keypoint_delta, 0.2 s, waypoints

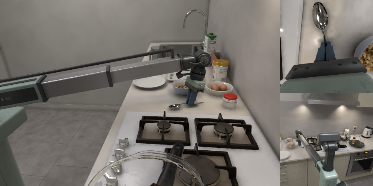R 224 494 936, -20 98 -7, -31 0 95, 8. Camera 502, -2 42 91, 100 4 0

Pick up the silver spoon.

R499477509502502509505501493
